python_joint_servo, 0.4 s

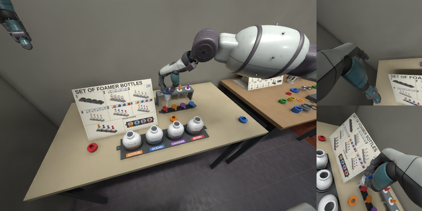R joints 123 65 -89 123 83 -59 19, 638 -182 260, 1 -1 -100, 74 67 0, 8, tips 22 43 153, 33 71 154, 9 73 154. L joints -4 131 52 107 91 -83 79, 699 300 502, -2 0 -100, -85 -52 1, 119, tips 21 14 152, 30 -130 154, 6 -130 154. Torso joints 442. Base. Head -14 44. Camera 213 -21 581, 70 -18 -69, -25 -97 0
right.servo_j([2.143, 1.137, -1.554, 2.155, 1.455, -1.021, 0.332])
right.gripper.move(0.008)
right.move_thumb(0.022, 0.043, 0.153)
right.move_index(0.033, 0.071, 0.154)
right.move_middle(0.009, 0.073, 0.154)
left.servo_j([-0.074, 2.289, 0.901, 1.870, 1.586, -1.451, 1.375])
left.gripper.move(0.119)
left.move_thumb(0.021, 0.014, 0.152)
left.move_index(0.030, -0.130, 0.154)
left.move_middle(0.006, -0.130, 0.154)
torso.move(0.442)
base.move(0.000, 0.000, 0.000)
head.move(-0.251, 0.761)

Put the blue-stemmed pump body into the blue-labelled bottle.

right.servo_j([2.145, 1.090, -1.524, 2.271, 1.602, -1.008, 0.153])
right.gripper.move(0.000)
right.move_thumb(0.023, 0.052, 0.151)
right.move_index(0.033, 0.067, 0.152)
right.move_middle(0.009, 0.068, 0.152)
left.servo_j([-0.074, 2.289, 0.901, 1.871, 1.584, -1.451, 1.377])
